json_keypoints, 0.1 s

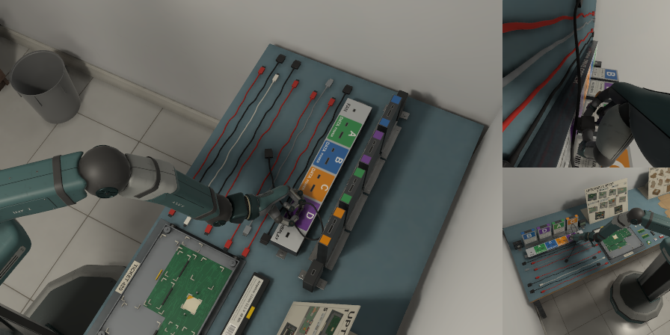R 572 -517 45, 10 -81 -58, 99 1 16, 6, tips 10 32 106, 20 62 109, 7 45 63. Base. Camera 98 -796 1431, 34 30 -89, 55 -83 -7
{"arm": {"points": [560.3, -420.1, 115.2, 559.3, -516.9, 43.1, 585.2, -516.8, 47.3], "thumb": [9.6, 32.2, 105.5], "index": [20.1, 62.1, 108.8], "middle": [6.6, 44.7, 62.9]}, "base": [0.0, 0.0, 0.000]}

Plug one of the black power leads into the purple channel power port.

{"arm": {"points": [559.4, -420.8, 115.8, 561.5, -517.6, 44.3, 581.3, -517.5, 47.5], "thumb": [13.5, 40.7, 100.8], "index": [19.9, 50.0, 102.3], "middle": [6.5, 44.7, 63.1]}, "base": [0.0, 0.0, -0.001]}
